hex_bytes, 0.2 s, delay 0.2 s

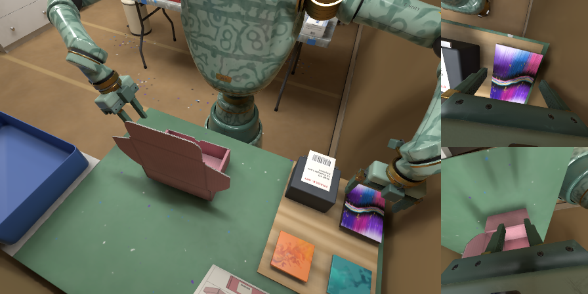R -242 525 473, 36 92 -14, 36 0 93, 40. L 413 584 253, 0 100 -1, 89 0 -45, 110. Base. Camera 1474, 1 81 58, 100 -1 0

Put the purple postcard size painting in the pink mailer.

800800800800800800A2B8077FD868800800800008800800800
